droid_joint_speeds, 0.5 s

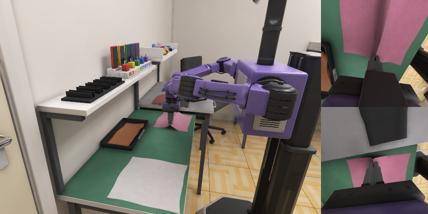R joints 95 81 70 110 59 89 95, 441 -391 762, 0 0 -100, -100 2 0, 2. L joints 91 -19 71 58 -53 -88 10, 448 -179 762, 0 0 -100, -100 2 0, 2. Torso joints 647. Base. Camera 310 873 1254, 18 -92 -35, -98 -19 2

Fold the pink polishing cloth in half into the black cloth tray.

[0.17, 0.20, 0.09, 0.23, -0.10, 0.09, 0.01, 1.00, 0.28, 0.06, 0.03, 0.27, -0.02, -0.01, 0.20, 1.00, 0.000, 0.000, 0.000, 0.000]
